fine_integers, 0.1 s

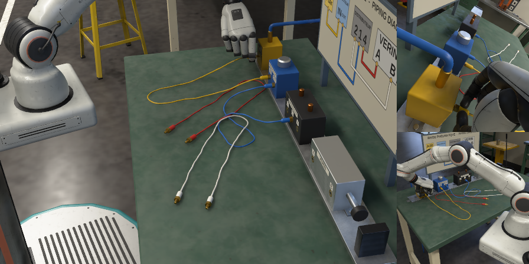R 755 1 891, 15 -6 -99, -36 -93 0, 0, tips 24 52 154, 26 79 156, 9 64 89, -15 61 80, -31 60 72. Base. Camera -72 -1438 1778, 32 75 -58, 91 -42 -4
75538,61,89148,30466,-5723,2454,0,2428,5212,15406,2623,7893,15629,919,6390,8926,-1472,6074,7952,-3125,5955,7205,0,0,0

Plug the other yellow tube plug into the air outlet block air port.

76026,-71,89152,30474,-5697,2485,48,2607,6110,15007,2797,7029,15202,919,6312,8893,-1507,6121,7920,-3060,5947,7199,18,-8,-1
